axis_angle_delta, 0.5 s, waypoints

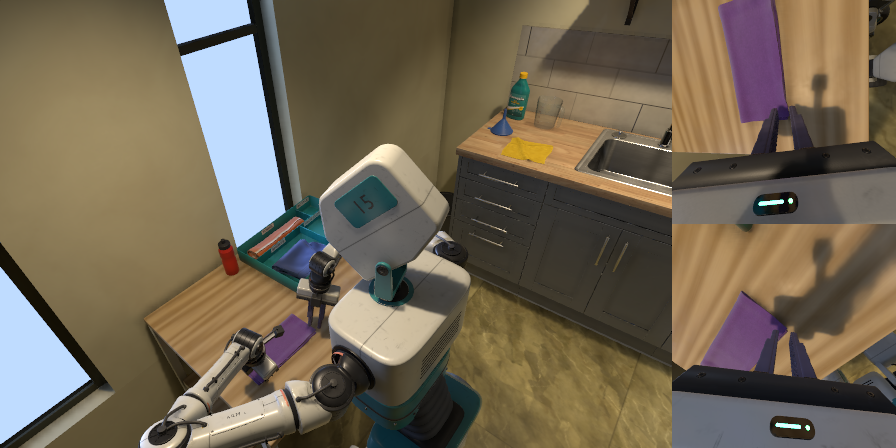R 381 -18 56, 11 15 -98, -85 -50 -17, 21. L 377 210 57, 24 -17 -95, -97 -1 -24, 21. Base. Camera -289 524 1132, 55 -56 -62, -75 -66 -7

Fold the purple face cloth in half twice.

right position: 0.8 -2.6 2.8; rotation: -0.17 0.21 0.96 14.3; gripper: 2.5
left position: 1.0 0.4 1.9; rotation: 0.13 0.23 -0.96 17.0; gripper: 2.5
base: 0.0 0.0 0.0
